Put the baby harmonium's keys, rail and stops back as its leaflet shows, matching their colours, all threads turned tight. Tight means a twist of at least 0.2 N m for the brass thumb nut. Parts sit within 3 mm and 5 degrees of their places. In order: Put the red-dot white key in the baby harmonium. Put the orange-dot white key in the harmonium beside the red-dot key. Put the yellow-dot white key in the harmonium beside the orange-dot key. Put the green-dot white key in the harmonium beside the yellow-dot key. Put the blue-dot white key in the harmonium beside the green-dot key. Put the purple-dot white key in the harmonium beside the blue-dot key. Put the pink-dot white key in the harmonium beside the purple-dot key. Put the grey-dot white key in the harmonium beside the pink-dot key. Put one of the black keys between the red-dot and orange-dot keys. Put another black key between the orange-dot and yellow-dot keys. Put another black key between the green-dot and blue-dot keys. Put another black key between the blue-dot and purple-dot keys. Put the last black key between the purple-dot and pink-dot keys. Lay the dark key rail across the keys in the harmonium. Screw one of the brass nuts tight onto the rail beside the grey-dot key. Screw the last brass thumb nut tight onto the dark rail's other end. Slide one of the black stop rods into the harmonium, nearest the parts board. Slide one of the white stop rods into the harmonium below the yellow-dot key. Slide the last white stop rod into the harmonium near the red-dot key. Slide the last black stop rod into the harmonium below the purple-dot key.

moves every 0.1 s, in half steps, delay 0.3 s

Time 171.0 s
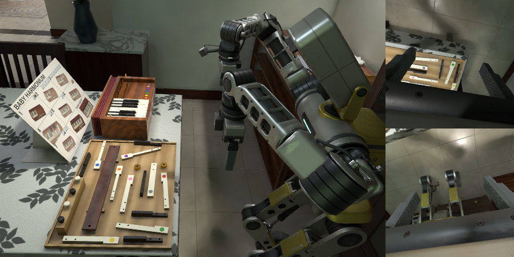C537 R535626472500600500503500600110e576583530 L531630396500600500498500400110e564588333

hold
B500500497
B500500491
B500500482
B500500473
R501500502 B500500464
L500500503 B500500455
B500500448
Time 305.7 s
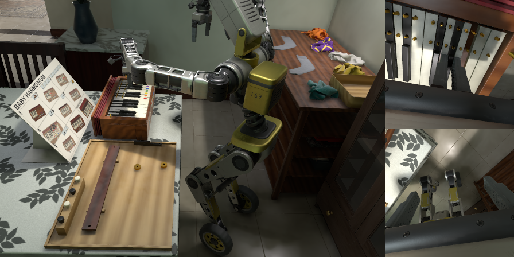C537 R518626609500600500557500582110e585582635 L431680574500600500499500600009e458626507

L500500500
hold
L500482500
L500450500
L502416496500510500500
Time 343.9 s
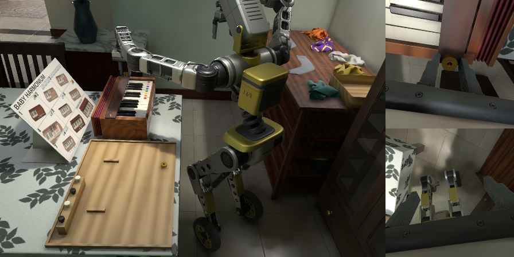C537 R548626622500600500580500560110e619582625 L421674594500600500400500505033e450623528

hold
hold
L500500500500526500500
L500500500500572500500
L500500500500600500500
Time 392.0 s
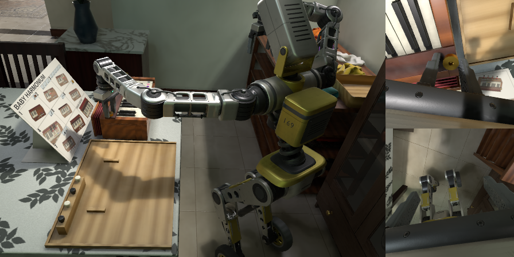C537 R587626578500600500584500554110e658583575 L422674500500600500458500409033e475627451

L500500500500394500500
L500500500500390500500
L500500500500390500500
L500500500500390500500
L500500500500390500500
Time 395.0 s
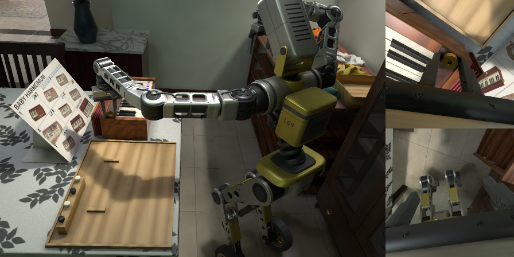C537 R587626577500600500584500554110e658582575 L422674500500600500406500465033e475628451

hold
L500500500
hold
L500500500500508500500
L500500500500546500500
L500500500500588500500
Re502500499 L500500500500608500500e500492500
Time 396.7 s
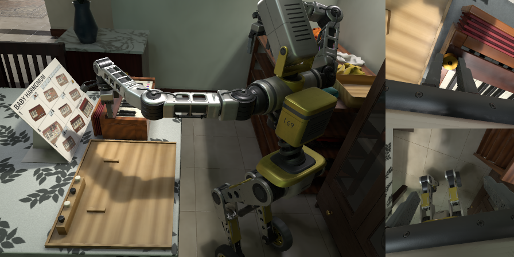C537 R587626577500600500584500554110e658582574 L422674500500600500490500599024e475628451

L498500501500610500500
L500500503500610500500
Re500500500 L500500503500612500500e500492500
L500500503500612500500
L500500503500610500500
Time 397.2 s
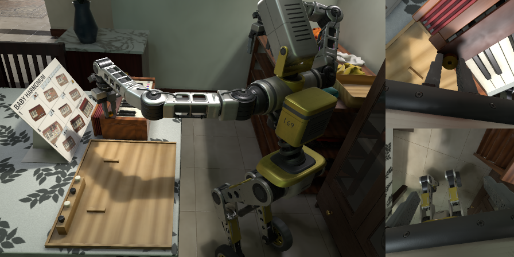C537 R587626577500600500584500554110e658582574 L422675500500600500587500549024e475628451

L500500503500610500500
L500500503500612500500
L500500503500612500500
L501500502500610500500
L501500502500610500500
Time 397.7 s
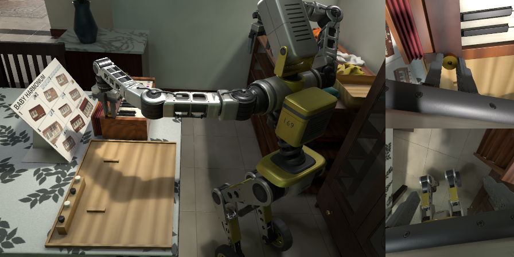C537 R587626577500600500584500554110e658582574 L422675500500600500590500457024e475627451

L501500502500612500500
L501500502500612500500
L501500502500602500500
L501500502500562500500
L501500502500522500500
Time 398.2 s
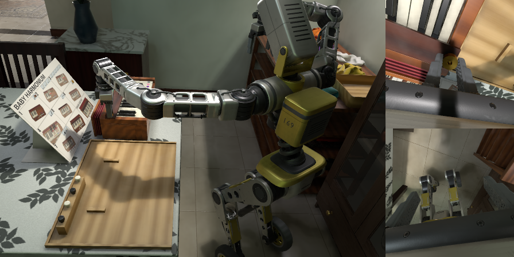C537 R587626577500600500584500554110e658582574 L422675500500600500507500400024e475627451

hold
hold
L501500502500500500510
L501500502500500500509
hold
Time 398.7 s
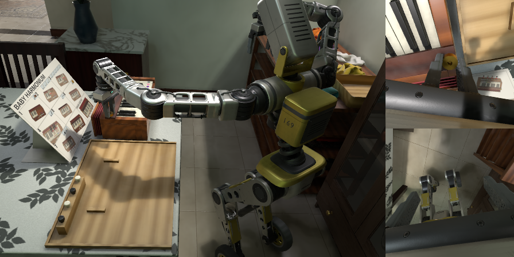C537 R587626577500600500584500554110e658582574 L422675500500600500458500409024e475627451

hold
hold
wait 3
L500500497500492500500
L499500498500452500500
L500500500500410500500
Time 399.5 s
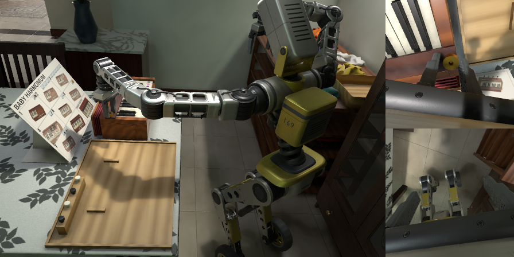C537 R587626578500600500584500554110e658582574 L422675501500600500458500409033e475627451

L500500500500394500500e500494500
Re500504503 L500500500500390500500
L500500500500388500500
L500500500500390500500e502498499
L500498500500390500500
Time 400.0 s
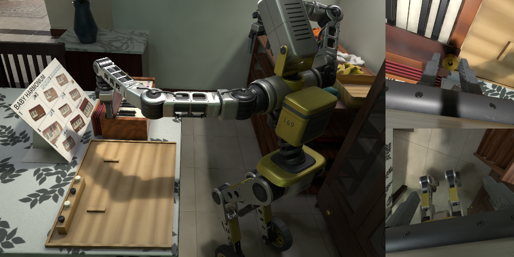C537 R587626578500600500584500554110e659582575 L422674500500600500523500403033e475627451

L500500500500390500500
L500502500500390500500
L500500500501390502500
L500500500501390502500
L500500500500390500500
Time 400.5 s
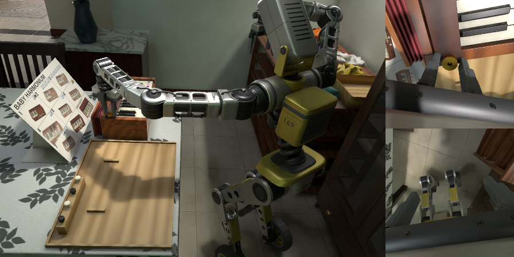C537 R587626578500600500584500554110e658582575 L422675500500600500596500473033e475627452

L500500500500388500500
L500500500500388500500
Re499500498 L500500500500390500500e500494500
L500500500500390500500
L500500500500390500500
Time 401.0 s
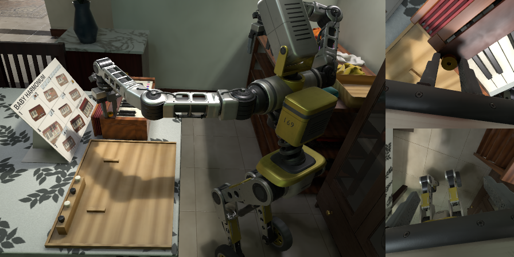C537 R587626578500600500584500554110e658582575 L422675500500600500571500571033e475628451

L500500500500390500500
L500500500500390500500
L500500500500390500500
L500500500500390500500
L500500500500390500500
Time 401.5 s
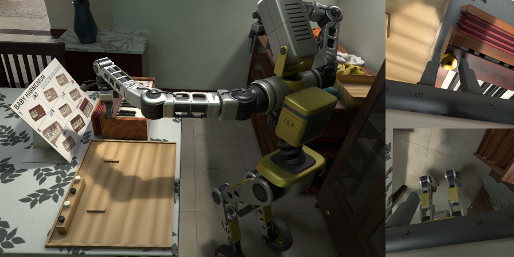C537 R587626577500600500584500554110e658582575 L422675500500600500473500596033e475627451

L500500500500390500500
L500500500500390500500
L500500500500390500500
Re500502500 L500500500500396500500e500494497
L500500500500436500500
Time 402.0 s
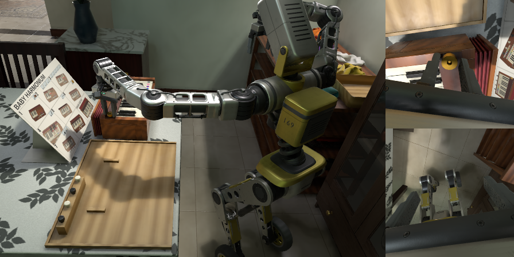C537 R587626577500600500584500554110e658582575 L422675500500600500403500524033e475628451

L500500500500478500500
hold
L500500500
L500500500500502500467
hold
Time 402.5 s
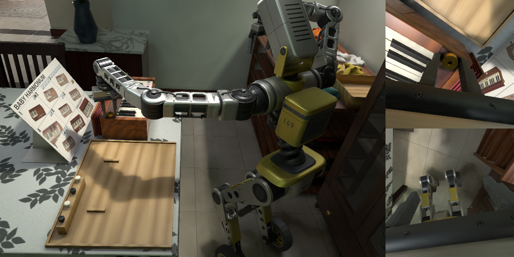C537 R587626577500600500584500554110e658583575 L422675500500600500407500464033e475627451

hold
hold
L500500500500508500500
L500500500500546500500
L500500500500588500500
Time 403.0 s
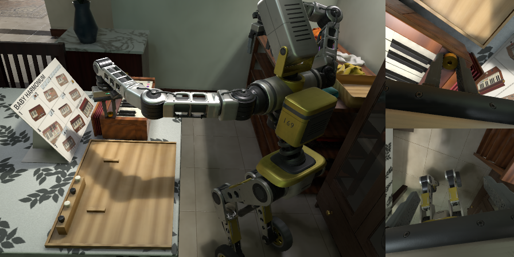C537 R587626577500600500584500554110e658583575 L422675500500600500406500465024e475627451

L500500500500608500500
L500500500500610500500
L500500500500610500500
L500500500500610500500
L500500500500610500500
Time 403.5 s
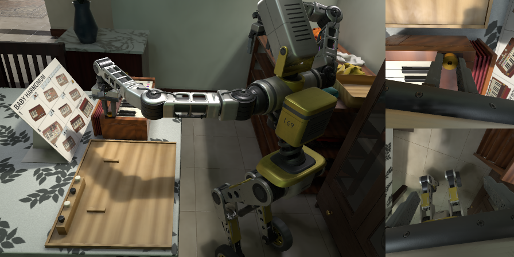C537 R587626577500600500584500554110e658583575 L422675500500600500405500531024e475628451

L498500501500610500500
L498500501500612500500
L498500501500612500500
L498500501500610500500
L498500501500610500500
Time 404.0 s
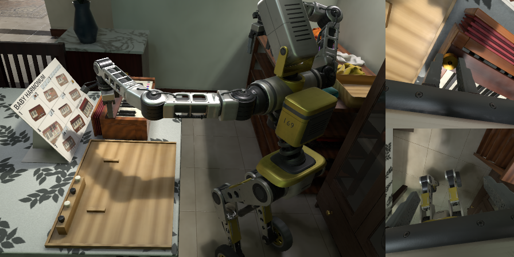C537 R587626577500600500584500554110e658583575 L423675500500600500480500598024e475628451

Re500500500 L498500501500610500500e500492503
L498500501500610500500
L500500503500612500500
L500500503500612500500
L500500503500610500500
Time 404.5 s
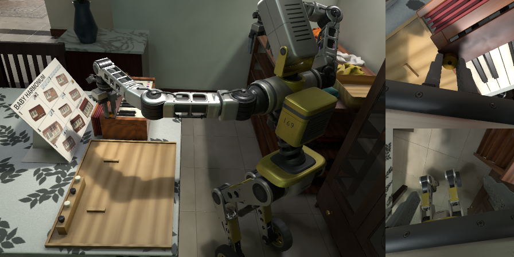C537 R587626577500600500584500554110e658583575 L422675500500600500575500566024e475627451

L500500503500610500500
L500500503500612500500
L500500503500612500500
L500500503500610500500
L501500502500610500500
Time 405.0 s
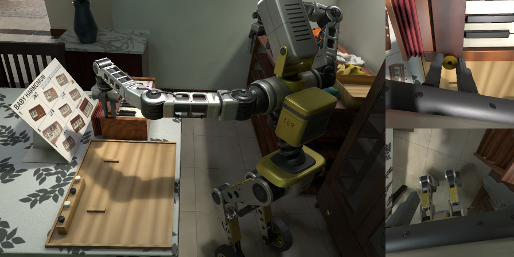C537 R587626577500600500584500554110e658583575 L422675500500600500594500467024e475627451

L501500502500612500500
L501500502500612500500
L501500502500610500500
L501500502500602500500e502494499
L501500502500564500500
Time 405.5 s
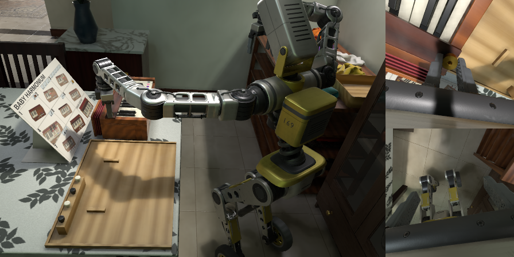C537 R587626577500600500584500554110e658583575 L422675500500600500517500401024e475628451

L501500502500522500500
L503500500500504500500
hold
hold
L503500500500500500510
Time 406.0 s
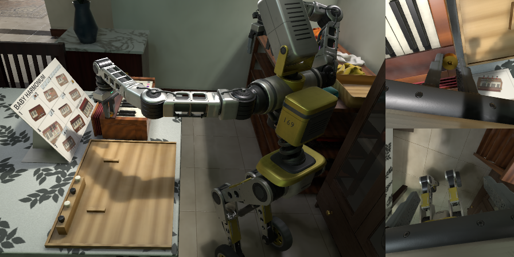C537 R587626577500600500584500554110e659582575 L422675500500600500458500409024e475627451

L501500502500500500509
L500500500
hold
L499500498500490500500
L499500498500452500500
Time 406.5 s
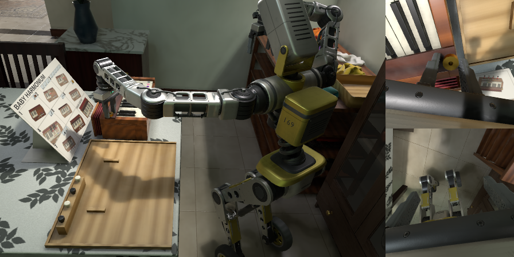C537 R587626578500600500584500553110e659582575 L422675501500600500457500410033e475627451

L500500500500410500500
L500500500500392500500
L500500500500388500500
L500500500500388500500
L500500500500388500500
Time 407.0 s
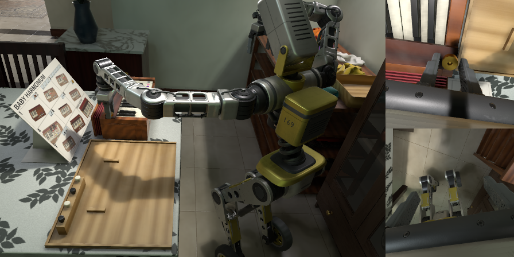C537 R587626577500600500584500554110e659582575 L422675500500600500503500400033e475627451

L500500500500388500500
L500500500500388500500
Re499500498 L500500500501388502500e500494497
L500500500501388502500
L500498500500388500500
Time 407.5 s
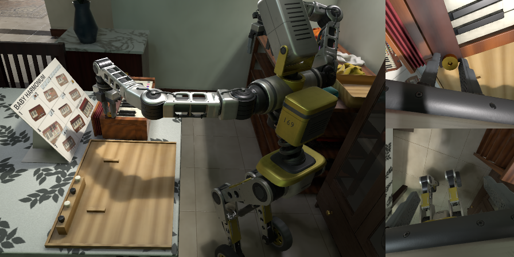C537 R587626577500600500584500554110e659582575 L422675500500600500593500464033e475628452

L500500500500388500500
L500502500500388500500
L500500500500388500500
L500500500500388500500
L500500500500390500500
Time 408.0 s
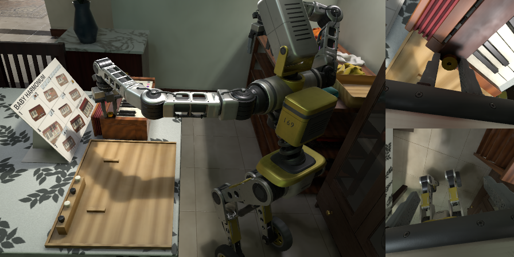C537 R587626577500600500584500554110e658582575 L422675500500600500576500565033e475627451

L500500500500390500500
L500500500500388500500
Re499500498 L500500500500388500500e500494497
L500500500500388500500
L500498500500388500500
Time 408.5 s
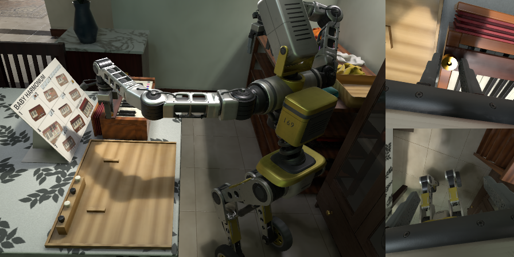C537 R587626577500600500584500554110e658582575 L422675500500600500480500598033e475628451

L500500500500396500500
L500502500500436500500
L500500500500478500500
hold
hold
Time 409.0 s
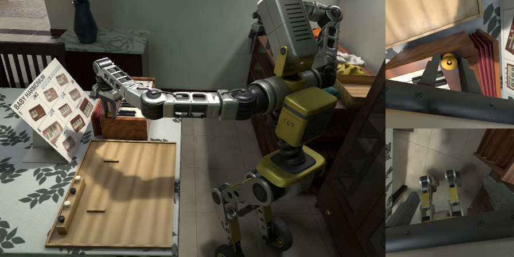C537 R587626577500600500584500554110e658582575 L422675500500600500411500546033e475627451

L500500500500500500495
hold
L500500500500500500495
L500500500500500500495
L500500500500500500495
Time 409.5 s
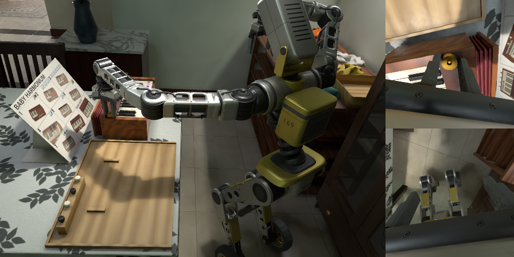C537 R587626577500600500584500554110e658582575 L422675500500600500409500542028e475628451

hold
L500500500500508500500
L500500500500544500495
L500500500500582500500
L500500500500600500500
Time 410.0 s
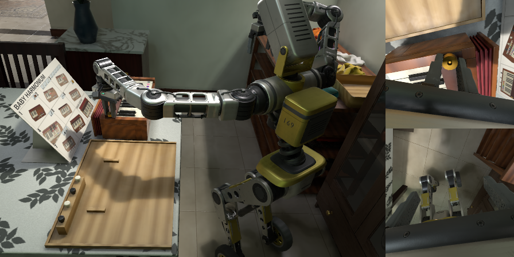C537 R587626577500600500584500554110e658582575 L422675500500600500410500544024e475628451

L500500500500602500500
L500500500500602500500
L498500501500602500500
L498500501500602500500
L498500501500602500500
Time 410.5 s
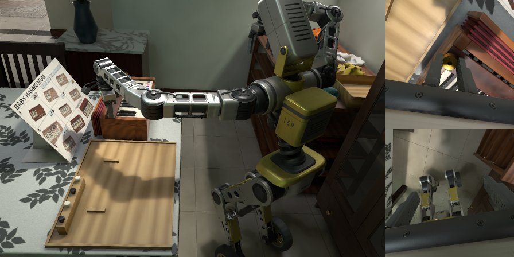C537 R587626577500600500584500554110e658582575 L422675500500600500468500595024e475628451

L498500501500602500500
L498500501500602500500
Re502500499 L500500503500602500500e500492500
L500500503500604500500
L500500503500604500500
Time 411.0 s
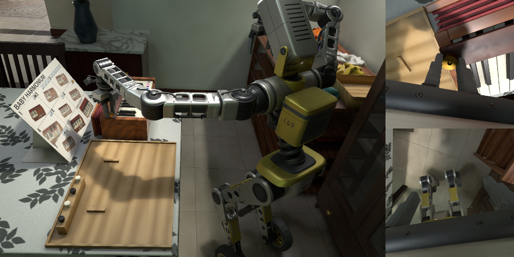C537 R587626577500600500584500554110e658582575 L422675500500600500568500573024e475628451

L500500503500602500500
L500500503500602500500
L500500503500596500500
L501500502500560500500
hold
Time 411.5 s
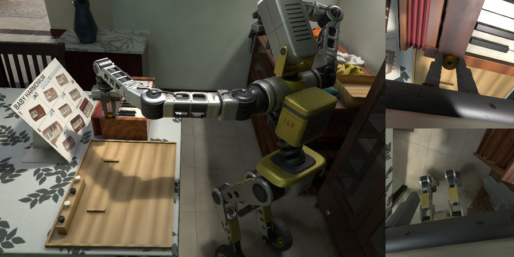C537 R587626577500600500584500554110e658582574 L422675500500600500600500494024e475627451

hold
hold
L501500502500540500500
L501500502500578500500
L501500502500590500500
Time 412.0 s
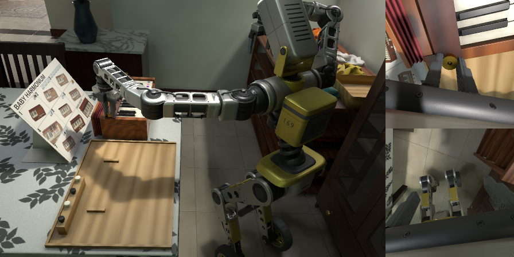C537 R587626577500600500584500554110e658582574 L422675500500600500591500459024e475627451

L501500502500592500500
L501500502500592500500
L501500502500592500500
L498500501500592500500
L498500501500588500495
